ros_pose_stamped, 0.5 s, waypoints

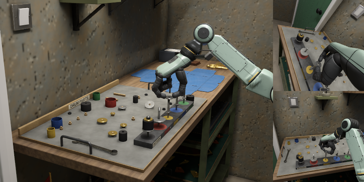R 431 151 108, 0 0 -100, 70 71 0, 11, tips 23 35 129, 24 75 131, 8 54 76, -14 52 68. Base. Camera -164 1154 514, 57 -76 -31, -80 -60 1
pose: {position: {x: 0.4313, y: 0.1510, z: 0.1077}, orientation: {x: 0.380, y: 0.925, z: 0.001, w: 0.001}}
gripper: {position: 0.0107}
thumb: {thumb_x: 0.0227, thumb_y: 0.0348, thumb_z: 0.1289}
index: {index_x: 0.0236, index_y: 0.0755, index_z: 0.1306}
middle: {middle_x: 0.0081, middle_y: 0.0538, middle_z: 0.0758}
ring: {ring_x: -0.0136, ring_y: 0.0520, ring_z: 0.0678}
base: {forward: 0.0000, left: 0.0000, turn_left: 0.000}

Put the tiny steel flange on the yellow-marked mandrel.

pose: {position: {x: 0.4313, y: 0.1510, z: 0.0957}, orientation: {x: 0.380, y: 0.925, z: 0.001, w: 0.001}}
gripper: {position: 0.0000}
thumb: {thumb_x: 0.0227, thumb_y: 0.0389, thumb_z: 0.1266}
index: {index_x: 0.0246, index_y: 0.0699, index_z: 0.1280}
middle: {middle_x: 0.0081, middle_y: 0.0538, middle_z: 0.0765}
ring: {ring_x: -0.0135, ring_y: 0.0510, ring_z: 0.0689}
base: {forward: 0.0001, left: 0.0000, turn_left: 0.000}
